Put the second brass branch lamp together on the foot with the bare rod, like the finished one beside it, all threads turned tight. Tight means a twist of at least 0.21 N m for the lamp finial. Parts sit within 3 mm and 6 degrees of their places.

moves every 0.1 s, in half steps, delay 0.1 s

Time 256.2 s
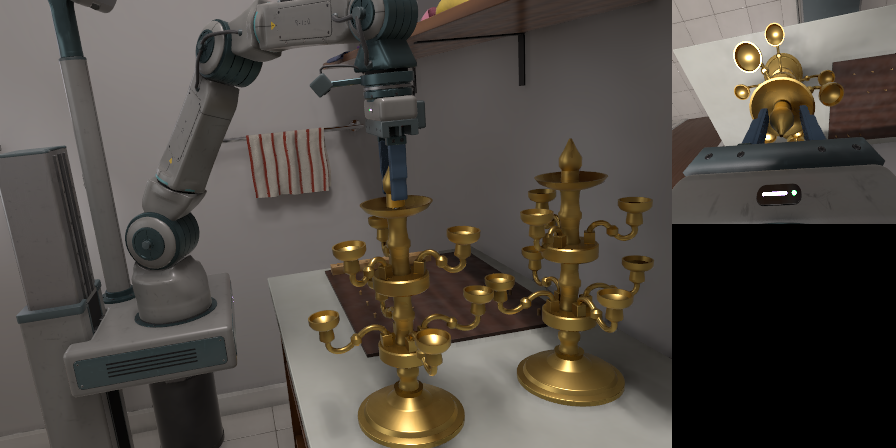C513 R516535431499600500467500594044e455476493

R500498498500380500500
R500498500500380500500
R500500500500380500500
R500500500500380500500
R500498500500380500500
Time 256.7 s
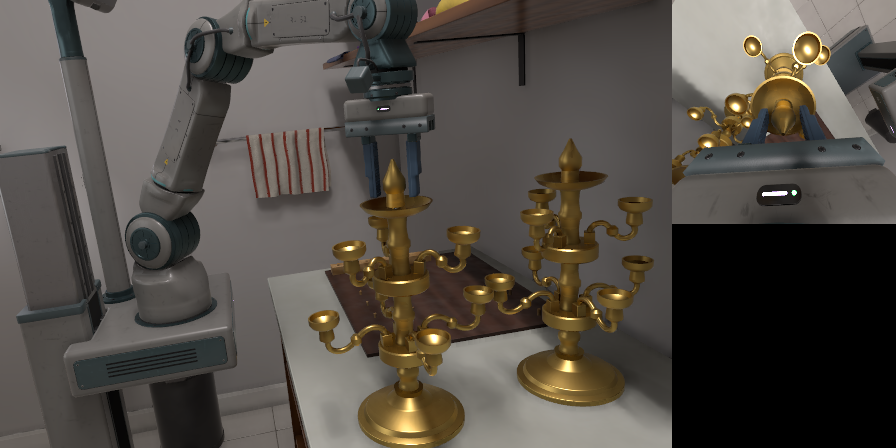C513 R516534431500600500402500518044e451475490

R500498500500380500500
R500500500500382500500
R500500498500382500500
R500500500500380500500
R500498500500380500500
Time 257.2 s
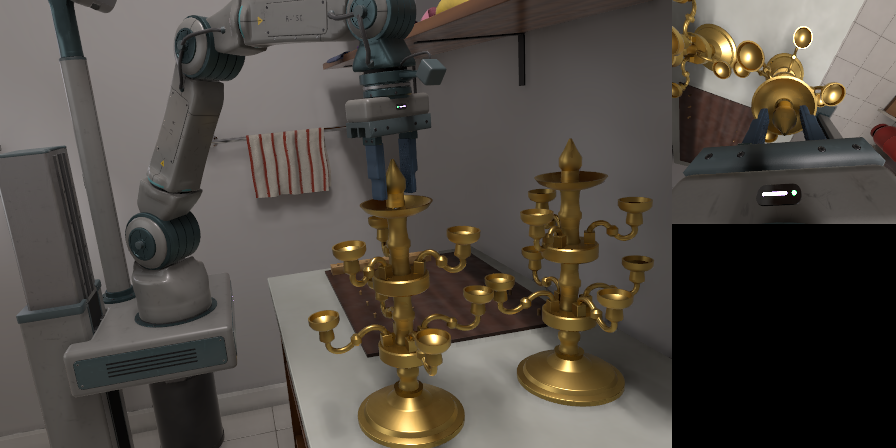C513 R516534431500600500428500431044e449474487

R498498500500380500500
R500500500500380500500
R500500500498380500500
R500500500498380500500
R498500500498380500500
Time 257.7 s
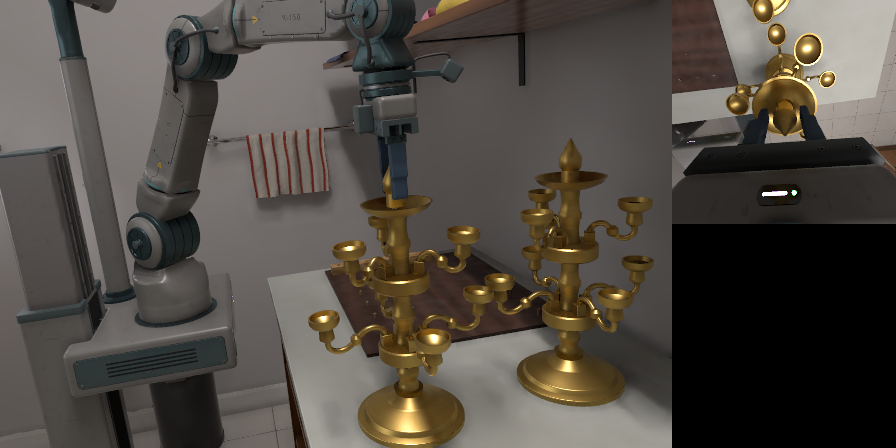C513 R516534431501600500535500406044e446474484

R500500500500380502500
R500500500500380502500
R500500500500388500500
R500500500500428500500
R500498500500470500500
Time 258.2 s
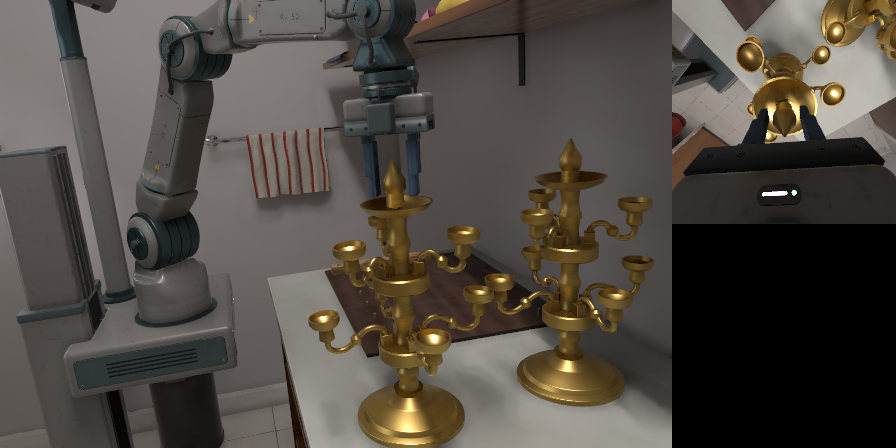C513 R516534431500600500596500472044e444474481

hold
R500500500
R498500500500502500460
R500500500500502500460
R498500500500500500469
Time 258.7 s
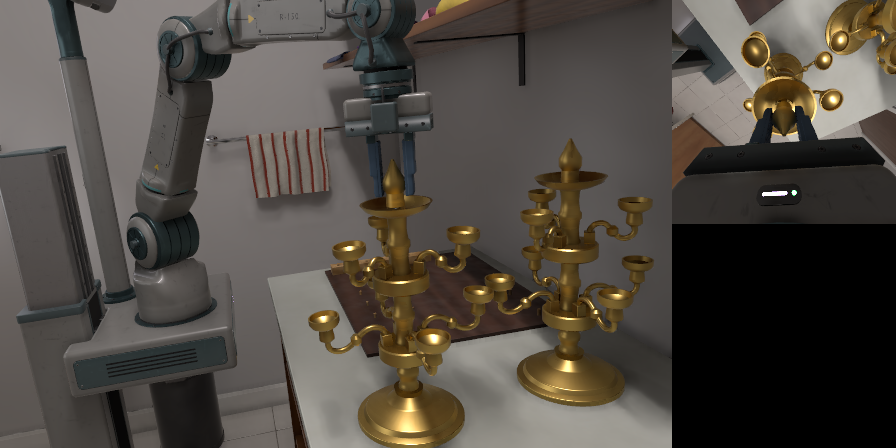C513 R516534431500600500597500474031e444474481

hold
R498500500500508500500
R500500500500546500500
R500500500500588500500
R500500500500614500500
R498500502500618500500
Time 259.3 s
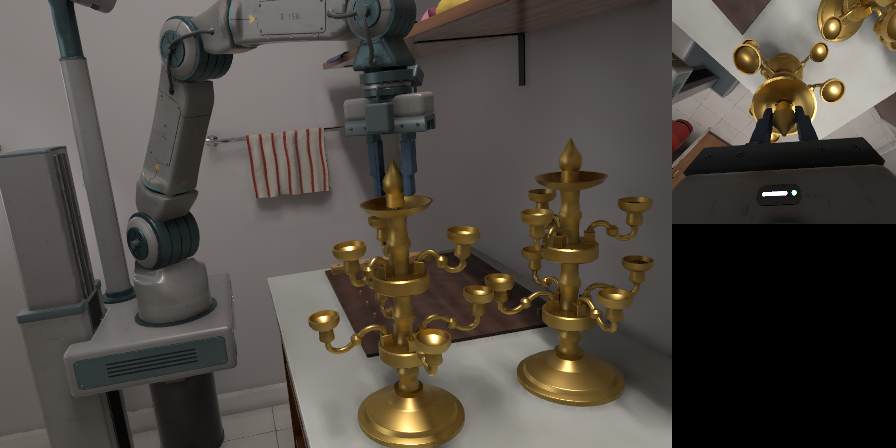C513 R516534431500600500585500447031e445474482

R498500502500618500500
R498500502500618500500
R498500502500618500500
R498500502500618500500
R498500504500618498500
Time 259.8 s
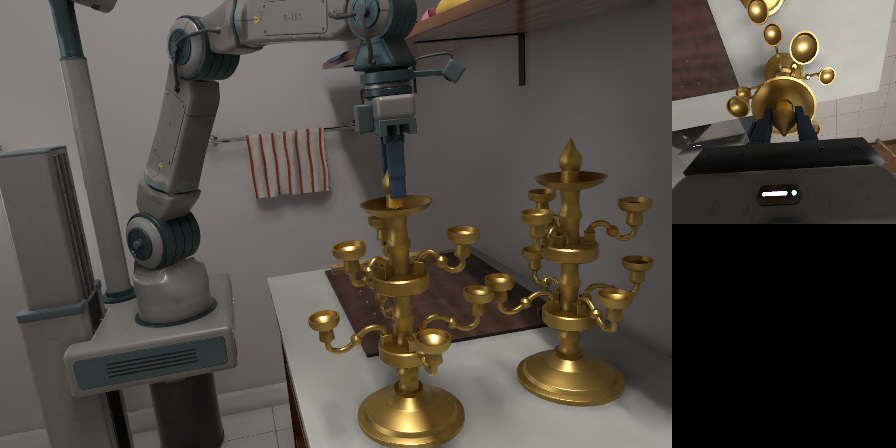C513 R516534430500600500497500400031e447474485

R498500504500620498500
R498500504502620500500
R498500504502618500500
R500500504502618500500
R500500504502618500500
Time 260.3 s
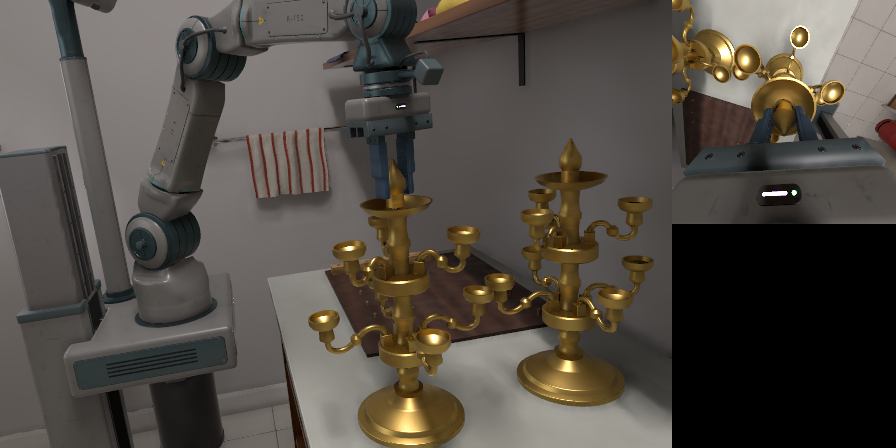C513 R516534430500600500408500461031e450475489

R500500506502618498500
R500500506502618498500
R502500506500618498500
R502500506500618498500
R502500504500618498500
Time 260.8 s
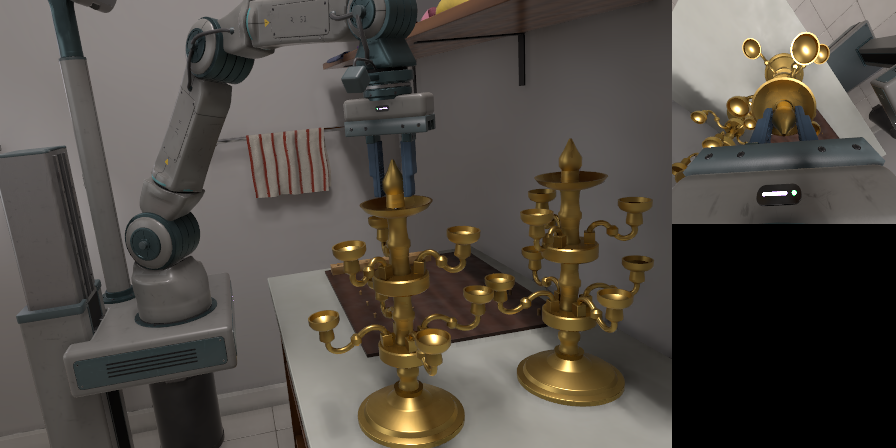C513 R516534430500600500414500551031e453475491

R502500504500618498500
R502500504500618498500
R502500504500618498500
R502500504500618498500
R502500504500610498500
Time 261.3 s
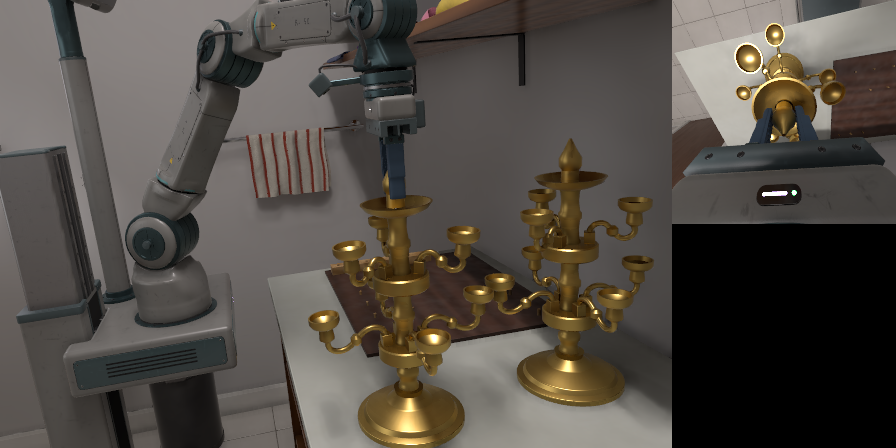C513 R516534430500600500501500600031e456477495

R504500504500572500500
R504500504500530500500
hold
hold
R502500504500498500513
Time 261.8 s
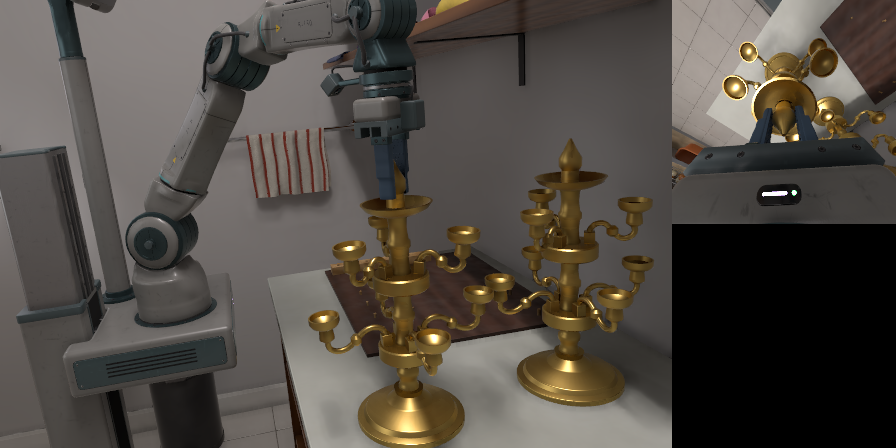C513 R516534430500600500552500586031e459478497

hold
hold
hold
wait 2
R500500500500492500500
R500502498500454500500
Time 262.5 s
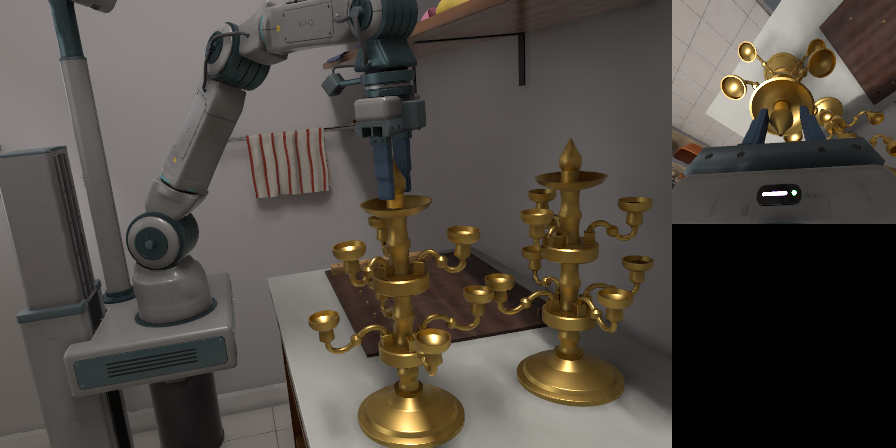C513 R516534431500600500551500586044e459478497

R500502500500412500500
R498500498500386500500
R500500500500382500500
R500500500500382500500
R500500500500382500500
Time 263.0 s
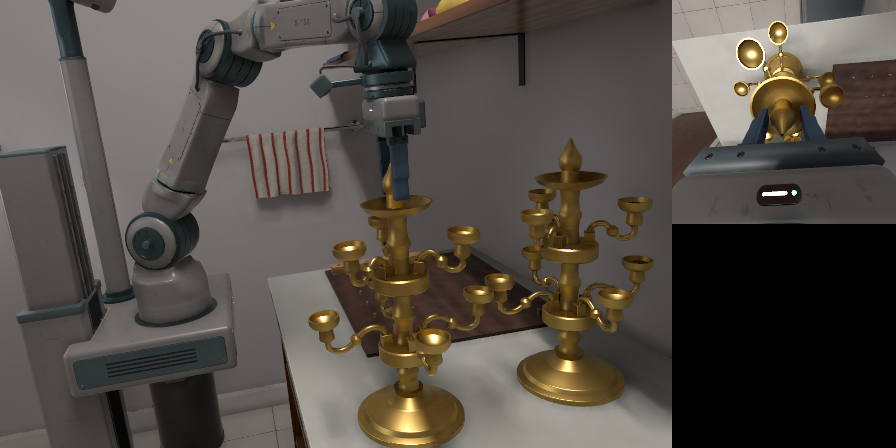C513 R516535431500600500462500593044e455476494

R498500500500382500500
R500502500500382500500
R500502500500382500500
R500500500500382500500
R498500500498382500500
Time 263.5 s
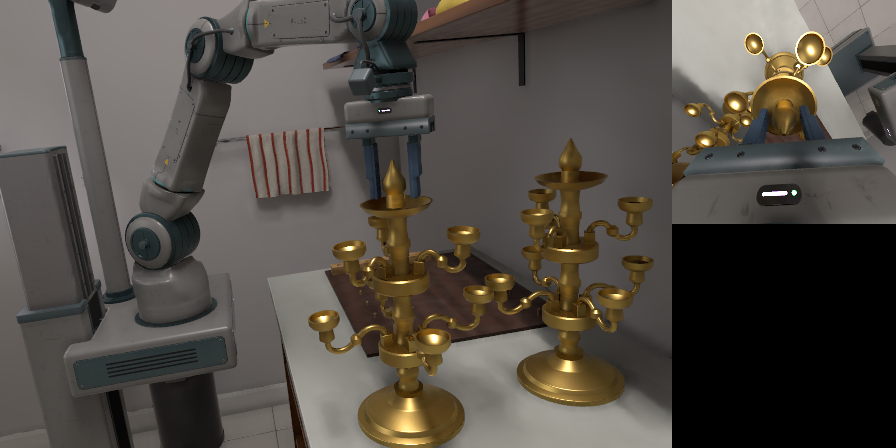C513 R516535431500600500403500524044e452475491

R500500500500382500500
R500502500500382500500
R500502498500382500500
R500502500498382500500
R500500500498382500500
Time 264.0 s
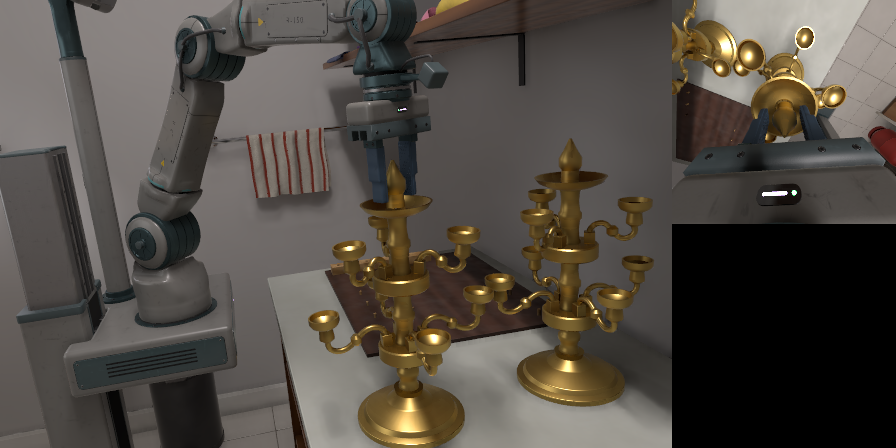C513 R516535431500600500430500429044e449474487

R500500500500382500500
R500500500500382502500
R498500500500382502500
R500500502500382500500
R498498500500382500500
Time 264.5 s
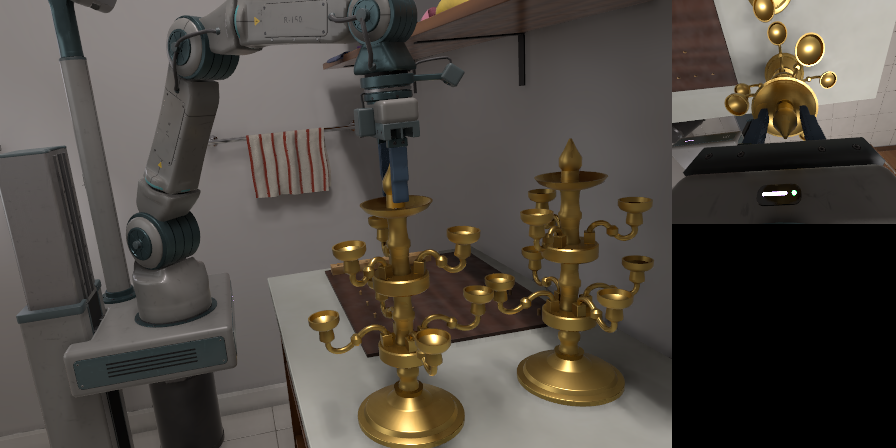C513 R516535431500600500526500403044e447474484

R500500500498382500500
R500500500498382500500
R500500500500390500500
R500500500500428500500
R500500500500470500500
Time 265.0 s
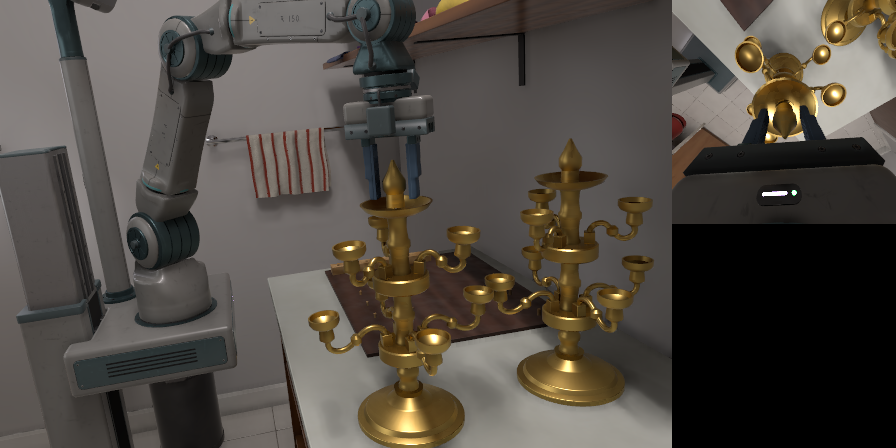C513 R516535431500600500596500472044e444474481

hold
hold
R500500500500500500460
R500500500500500500460
R500500500500500500460
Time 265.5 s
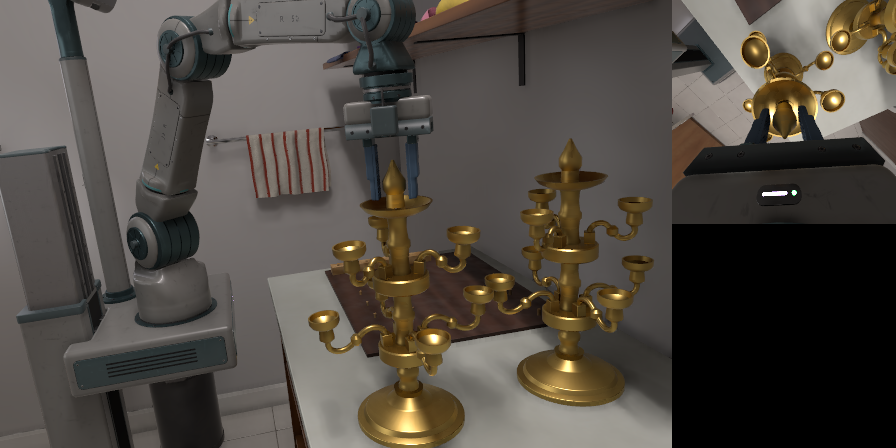C513 R516535431500600500597500474031e444474481

hold
R500500500500508500500
R500500500500548500500
R500500500500590500500
R500500500502612500500
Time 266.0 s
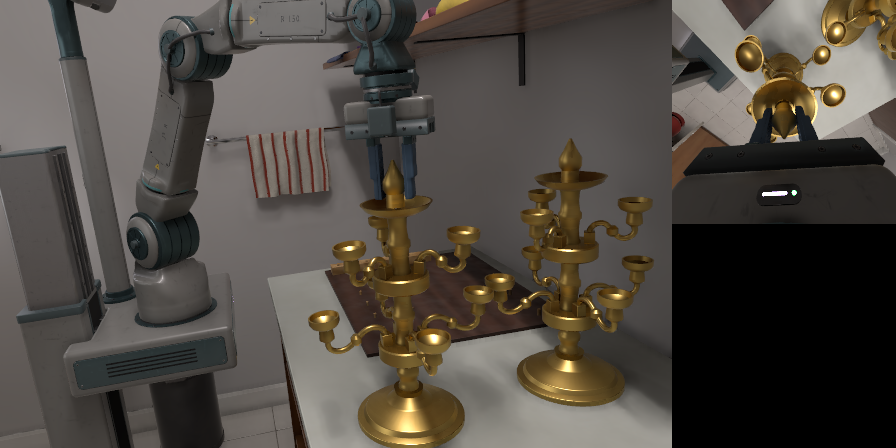C513 R516535431500600500589500455031e444474481

R498500502502616500500
R498500502500618500500
R498500502500620500500
R498500502500620500500
R498500502500618500500
